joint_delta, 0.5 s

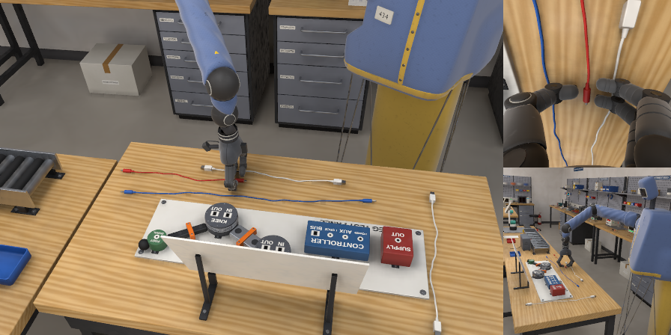R joints 100 36 -117 105 -67 5 -55, 735 -190 8, -4 4 -100, -85 -53 1, 26, tips 0 -25 158, 15 23 160, -15 23 160. Torso joints 716. Base. Camera 1448 573 1028, -53 -51 -68, -66 75 -5

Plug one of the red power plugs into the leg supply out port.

R497494491503511495507501t500500500i500500500m500500500 B500500500
